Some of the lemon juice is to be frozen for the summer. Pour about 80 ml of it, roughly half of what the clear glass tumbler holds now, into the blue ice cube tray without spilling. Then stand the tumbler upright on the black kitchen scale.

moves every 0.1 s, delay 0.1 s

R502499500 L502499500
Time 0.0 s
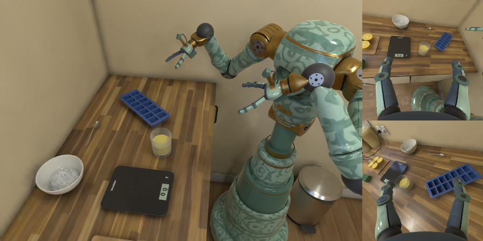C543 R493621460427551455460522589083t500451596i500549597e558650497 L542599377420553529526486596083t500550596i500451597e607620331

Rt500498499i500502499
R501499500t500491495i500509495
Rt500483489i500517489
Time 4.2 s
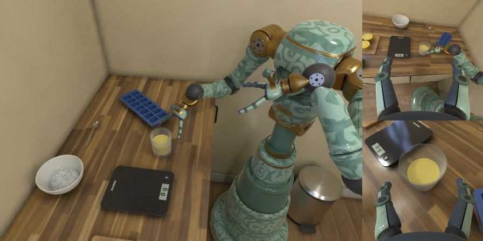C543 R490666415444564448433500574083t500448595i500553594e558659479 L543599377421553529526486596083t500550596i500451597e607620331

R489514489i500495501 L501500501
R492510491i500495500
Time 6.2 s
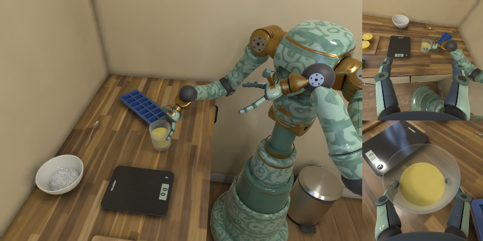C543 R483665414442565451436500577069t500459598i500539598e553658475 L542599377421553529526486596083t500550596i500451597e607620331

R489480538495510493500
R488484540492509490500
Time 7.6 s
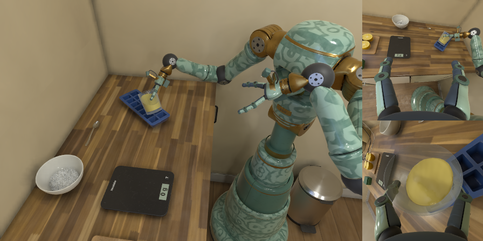C543 R470660458451565442474552581069t500461598i500540597e551652488 L542599377421553529526486596083t500550596i500451597e607620331

hold
hold
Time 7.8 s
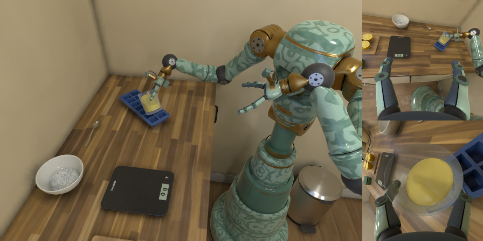C543 R469661458451565442474552581069t500461598i500541597e551652488 L542599377421553529526486596083t500550596i500451597e607620331

R502498500
hold
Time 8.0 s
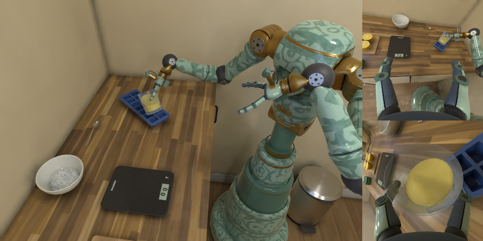C543 R469661458451565442474552581069t500461598i500541597e551652488 L542599377421553529526486596083t500550596i500451597e607620331

R502498499
R502498499499500500500
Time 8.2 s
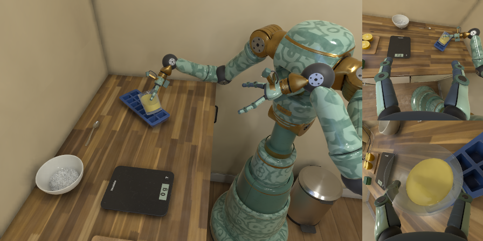C543 R469661458451565442474552581069t500461598i500541597e551652488 L542599377421553529526486596083t500550596i500451597e607620331

hold
hold
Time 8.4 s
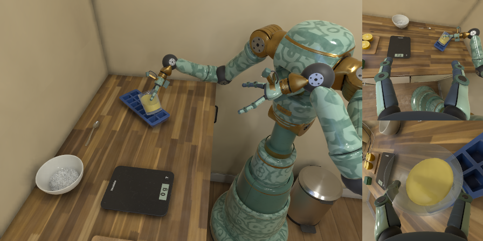C543 R470661458451565442474553581069t500461598i500541597e551652488 L542599377421553529526486596083t500550596i500451597e607620331

hold
hold
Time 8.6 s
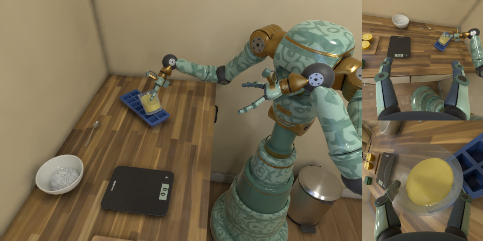C543 R470661458451565442474553581069t500461598i500541597e551652488 L542599377421553529526486596083t500550596i500451597e607620331

hold
hold
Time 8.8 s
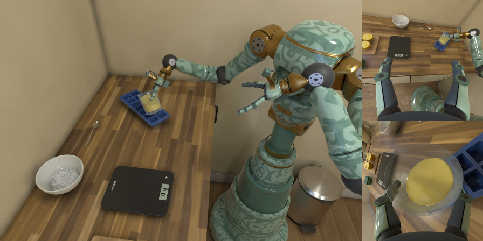C543 R470661458451565442474553581069t500461598i500541597e551652488 L542599377421553529526486596083t500550596i500451597e607620331

hold
hold
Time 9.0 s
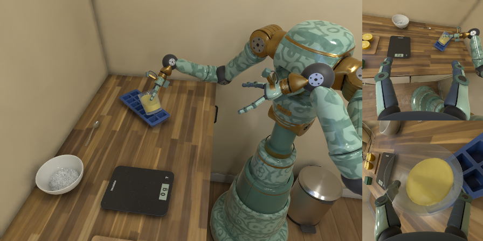C543 R470661458451565442474553581069t500461598i500541597e551652488 L542599377421553529526486596083t500550596i500451597e607620331

hold
hold
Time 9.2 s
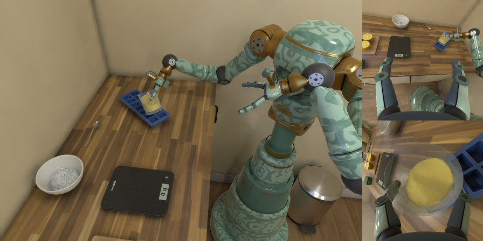C543 R470661458451565442474553581069t500461598i500541597e551652488 L542599377421553529526486596083t500550596i500451597e607620331

R501498502496500498500
R499498504492500495500
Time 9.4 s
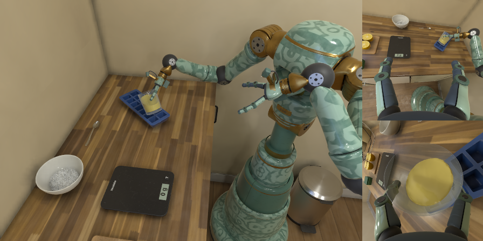C543 R470661458451565441475554580069t500461598i500541597e551652488 L542599377421553529526486596083t500550596i500451597e607620331

R497499506489500493500
R496500507487500491500
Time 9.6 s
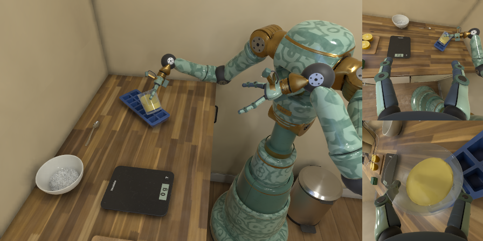C543 R469661459454563437477560576069t500461598i500541597e550652488 L542599377421553529526486596083t500550596i500451597e607620331

R496501508486501490500
R496502508487501490500
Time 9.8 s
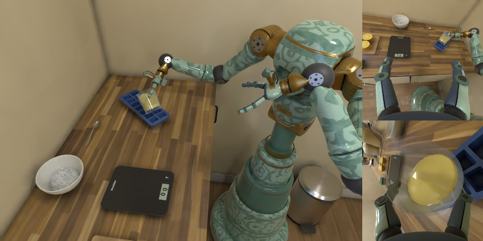C543 R468662460459559431482569570069t500461598i500541597e548651487 L542599377421553529526486596083t500550596i500451597e607620331

R497501507488500492500
R498501506490500493500
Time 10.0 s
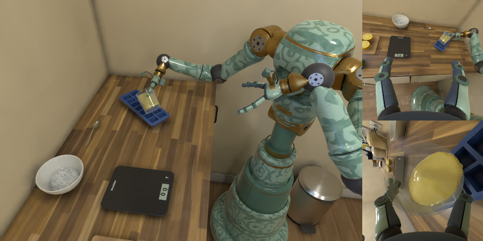C543 R466662462462555425488577563069t500461598i500541597e546650487 L542599377421553529526486596083t500550596i500451597e607620331

R499501505492500495500t500537492i500444477
R499501504493500496500
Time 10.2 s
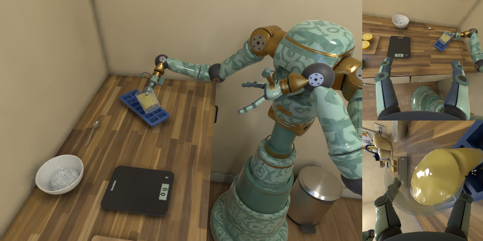C543 R466663463465551422492582557069t500461598i500541597e544649486 L542599377421553529526486596083t500550596i500451597e607620331

R499500503495500496500
R500500502496500497500
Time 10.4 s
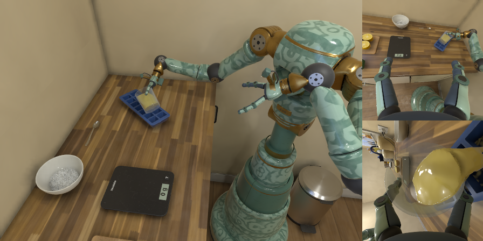C543 R465664464466548419494585553069t500462597i500542597e542648486 L542599377421553529526486596083t500550596i500451597e607620331

R501500502496500497500
R501500502497500498500
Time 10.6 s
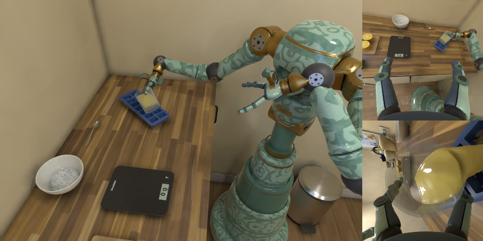C543 R465664464467547418496586551069t500462597i500542597e541647486 L542599377421553529526486596083t500550596i500451597e607620331

R500499501497500498500
hold
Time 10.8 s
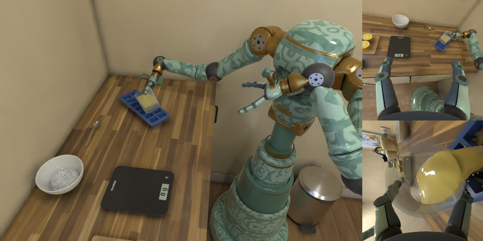C543 R465664465468546417497587549069t500462597i500542597e540646486 L542599377421553529526486596083t500550596i500451597e607620331

hold
hold
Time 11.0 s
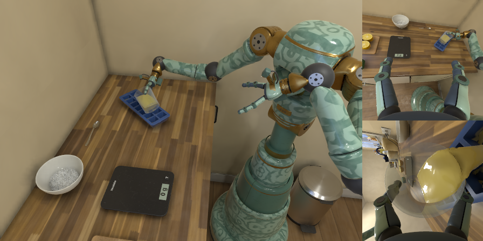C543 R464664465468545416498588548069t500462597i500542597e540646485 L542599377421553529526486596083t500550596i500451597e607620331

hold
hold
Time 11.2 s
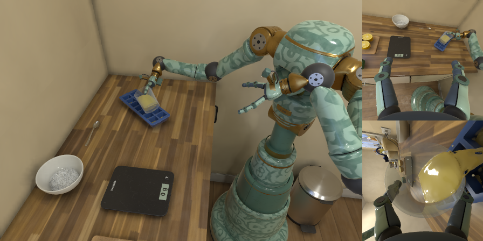C543 R464664465468545416498588548069t500462597i500542597e540646485 L542599377421553529526486596083t500550596i500451597e607620331

hold
hold
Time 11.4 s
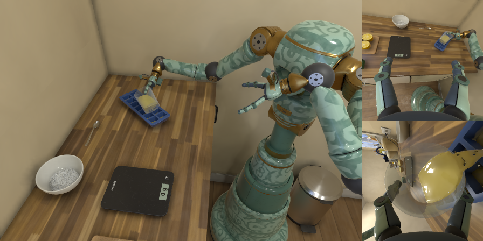C543 R464664465468545416498588548069t500462597i500542597e540646485 L542599377421553529526486596083t500550596i500451597e607620331

hold
hold
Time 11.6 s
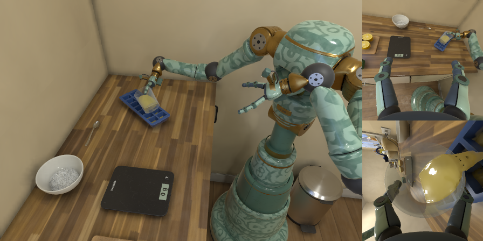C543 R464664465468545416498588548069t500462597i500542597e540646485 L542599377421553529526486596083t500550596i500451597e607620331

R503497499503500502500
R505495497506500504500
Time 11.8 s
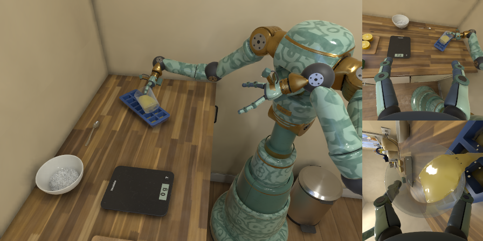C543 R464664465468545417498587548069t500462597i500542597e540646485 L542599377421553529526486596083t500550596i500451597e607620331

R506494494509500507500
R507493493511500509500
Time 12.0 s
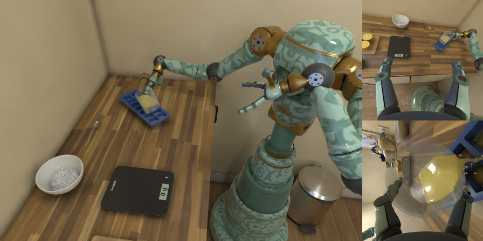C543 R465663464467549419494584553069t500462597i500542597e541647486 L542599377421553529526486596083t500550596i500451597e607620331

R507493493512500509500
R507494492512500509500
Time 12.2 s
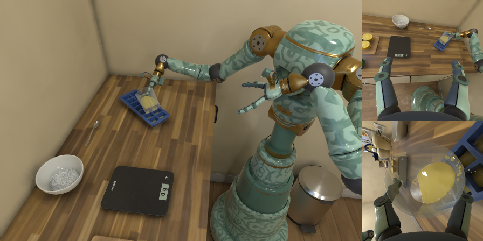C543 R466662462463554424489578561069t500462597i500542597e544649486 L542599377421553529526486596083t500550596i500451597e607620331

R508495492512500509500
R508495492512500509500
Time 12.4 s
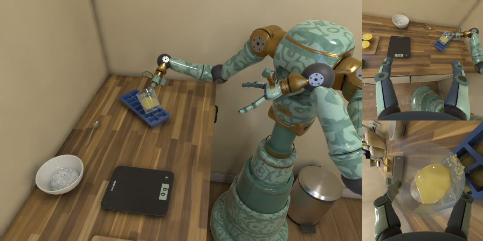C543 R467662461459558429484571568069t500462597i500542597e546650487 L542599377421553529526486596083t500550596i500451597e607620331

R508495492512500509500
R508496492512500509500
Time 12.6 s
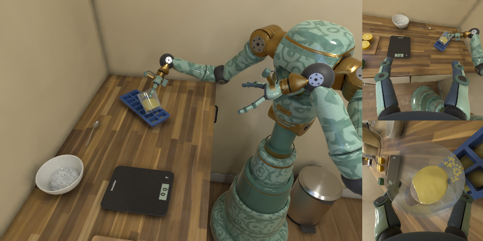C543 R469661459455561435479563574069t500462597i500542597e549651487 L542599377421553529526486596083t500550596i500451597e607620331

R507497492512500509500
R507497492511500509500
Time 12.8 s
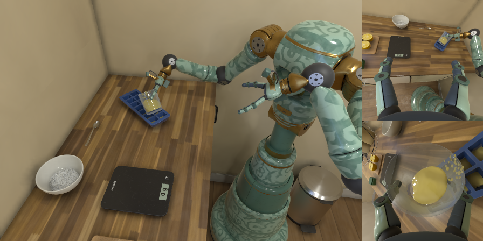C543 R470661457451564441475555580069t500462597i500542597e551652488 L542599377421553529526486596083t500550596i500451597e607620331

R507498493510500508500
R506499494508500506500
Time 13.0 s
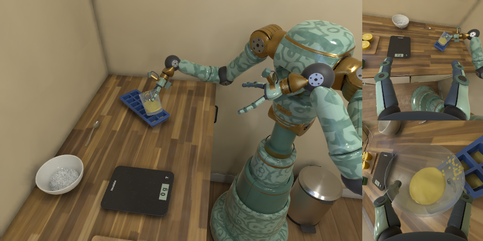C543 R471661456447565446472546584069t500462597i500542597e553653488 L542599377421553529526486596083t500550596i500451597e607620331

R504499497504500503500
R502498499
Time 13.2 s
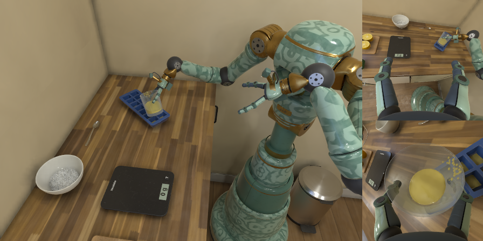C543 R472661455445566450470541586069t500462597i500542597e554654488 L542599377421553529526486596083t500550596i500451597e607620331

hold
hold
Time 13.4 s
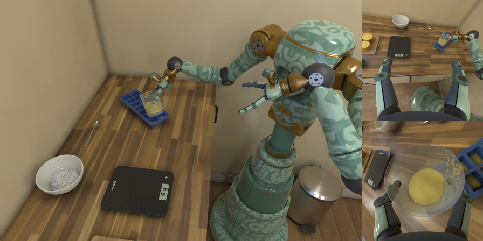C543 R472661455444566450470540587069t500462597i500542597e554654488 L542599377421553529526486596083t500550596i500451597e607620331

hold
hold
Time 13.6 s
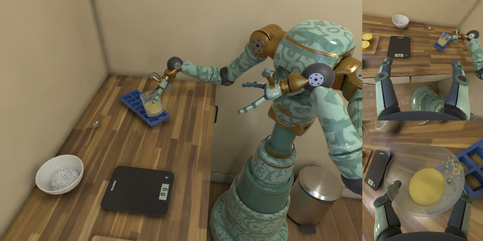C543 R472661455444566450470540587069t500462597i500542597e554654488 L542599377421553529526486596083t500550596i500451597e607620331

hold
hold
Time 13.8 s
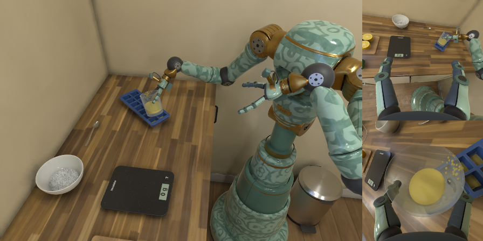C543 R472661455444566450470540587069t500462597i500542597e554654488 L542599377421553529526486596083t500550596i500451597e607620331

hold
hold
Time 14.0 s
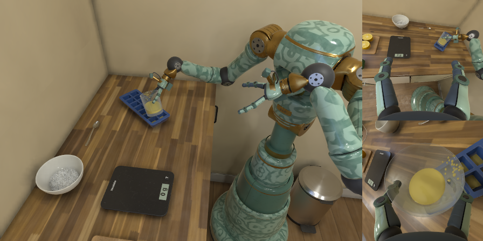C543 R472661455444566450470540587069t500462597i500542597e554654488 L542599377421553529526486596083t500550596i500451597e607620331

hold
hold
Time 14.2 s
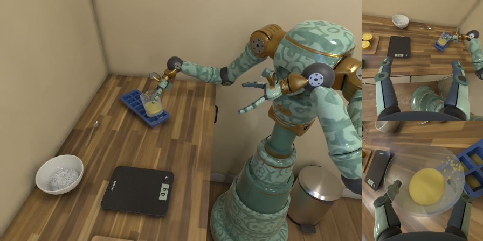C543 R472661455444566450470540587069t500462597i500542597e554654488 L542599377421553529526486596083t500550596i500451597e607620331

hold
hold
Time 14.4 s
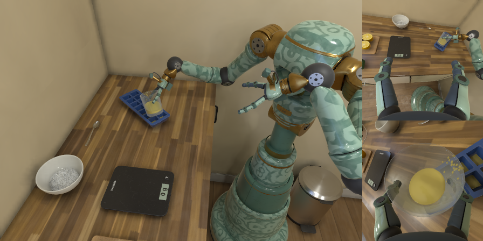C543 R472661455444566450470540587069t500462597i500542597e554654488 L542599377421553529526486596083t500550596i500451597e607620331

R502496498501500501500
R502494495502500502500
